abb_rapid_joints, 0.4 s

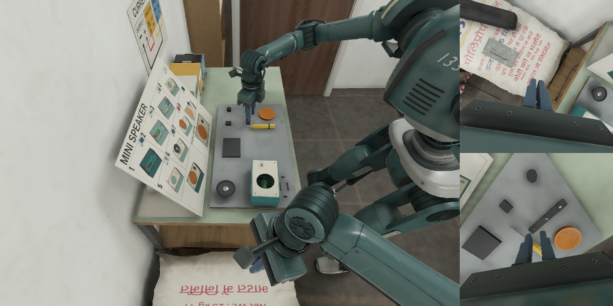R joints 60 35 -65 93 -114 98 80, 485 -175 875, 0 0 -100, -49 -87 0, 16. L joints 74 70 -72 109 -111 82 56, 488 369 972, 33 10 -94, 31 -95 0, 4. Torso joints 400. Base. Camera 517 496 1489, 5 -62 -78, -100 -4 -3
T_ROB_R: MoveAbsJ [60.4,35.5,-65.1,93.1,-113.6,97.6,80.3], vmax, fine, tool0;
T_ROB_R: g_MoveTo 16.4;
T_ROB_L: MoveAbsJ [73.9,70.3,-72.4,108.9,-110.9,82.3,56.0], vmax, fine, tool0;
T_ROB_L: g_MoveTo 3.9;
Set_torso [400.2];
Set_base [0.0,0.0,0.0];

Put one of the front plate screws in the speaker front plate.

T_ROB_R: MoveAbsJ [59.5,35.1,-65.7,92.1,-114.5,96.1,79.9], vmax, fine, tool0;
T_ROB_L: g_MoveTo 6.9;
Set_base [-0.2,0.0,0.0];
